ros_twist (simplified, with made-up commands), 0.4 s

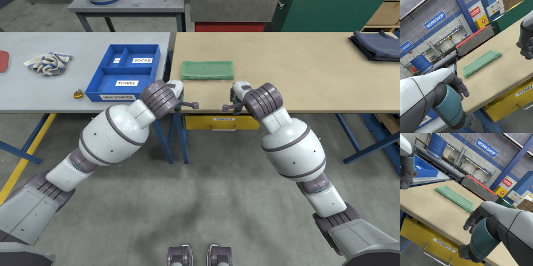R 656 -153 906, 21 0 -98, 98 1 21, 41, tips 21 28 153, 30 89 155, 6 89 154. L 653 91 913, 20 0 -98, -98 -1 -20, 44, tips 22 -26 153, 30 -91 155, 6 -90 155. Base. Head 0 58. Camera 179 0 1439, 53 0 -85, 0 -100 0

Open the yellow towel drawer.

right_twist: {linear: {x: -0.041, y: 0.009, z: -0.131}, angular: {x: 0.00, y: -0.25, z: 0.00}}
right_gripper: {position: 0.028}
right_thumb: {thumb_x: 0.000, thumb_y: 0.003, thumb_z: 0.000}
right_index: {index_x: 0.000, index_y: -0.012, index_z: 0.000}
right_middle: {middle_x: 0.000, middle_y: -0.014, middle_z: 0.000}
left_twist: {linear: {x: 0.000, y: 0.000, z: 0.000}, angular: {x: 0.00, y: 0.00, z: 0.00}}
left_gripper: {position: 0.044}
left_thumb: {thumb_x: 0.000, thumb_y: 0.000, thumb_z: 0.000}
left_index: {index_x: 0.000, index_y: 0.000, index_z: 0.000}
left_middle: {middle_x: 0.000, middle_y: 0.000, middle_z: 0.000}
cmd_vel: {linear: {x: 0.000, y: 0.000}, angular: {z: 0.000}}
head: {pan: 0.00, tilt: 0.00}
